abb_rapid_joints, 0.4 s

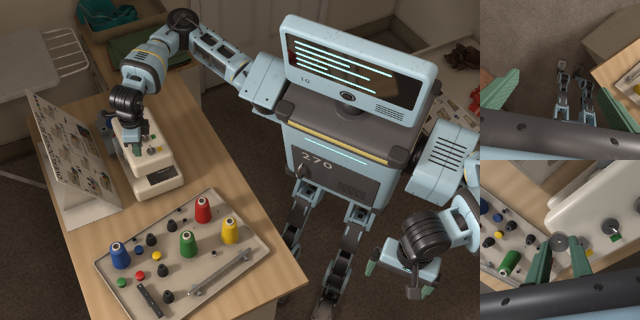R joints 77 109 -60 116 -81 85 -114, 284 -553 259, 0 1 -100, -84 -54 -1, 25. L joints -6 136 42 115 -49 79 -128, 388 254 406, 1 -1 -100, 7 -100 1, 110. Torso joints 469. Base. Camera 961 176 1430, -54 -30 -79, -50 87 1
T_ROB_R: MoveAbsJ [77.0,109.2,-60.1,116.2,-80.7,85.4,-113.6], vmax, fine, tool0;
T_ROB_R: g_MoveTo 25.2;
T_ROB_L: MoveAbsJ [-6.1,136.0,41.8,115.4,-49.2,79.0,-128.1], vmax, fine, tool0;
T_ROB_L: g_MoveTo 110.0;
Set_torso [469.0];
Set_base [0.0,0.0,0.0];

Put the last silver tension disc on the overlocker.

T_ROB_R: MoveAbsJ [79.8,123.0,-68.2,110.1,-76.2,82.6,-139.2], vmax, fine, tool0;
T_ROB_R: g_MoveTo 18.6;
T_ROB_L: MoveAbsJ [-6.1,136.0,41.8,115.3,-49.2,79.0,-128.1], vmax, fine, tool0;
